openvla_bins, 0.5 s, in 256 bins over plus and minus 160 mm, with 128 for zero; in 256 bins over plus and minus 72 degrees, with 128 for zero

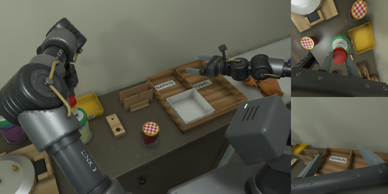R 232 -156 1069, -75 -20 63, 62 -56 55, 110. L -275 6 819, -3 69 73, 14 -72 68, 37. Base. Camera 855, 3 -69 -73

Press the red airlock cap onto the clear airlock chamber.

128 128 128 128 128 128 254 128 140 141 128 128 128 62 128 128 128
